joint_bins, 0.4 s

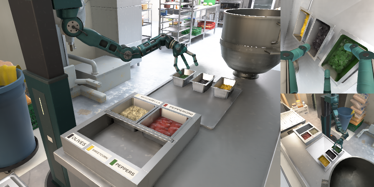R joints 29 51 59 -64 -70 -118, 558 -455 974, 0 -57 -82, 0 82 -57, 105, tips 0 -61 152, 53 30 153, -53 30 152. Torso joints 618. Base. Camera -618 -987 1446, 70 54 -46, 61 -79 -1

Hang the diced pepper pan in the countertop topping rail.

128 126 120 123 132 137 201 128 121 128 134 131 127 123 131 127 128 128 128 128
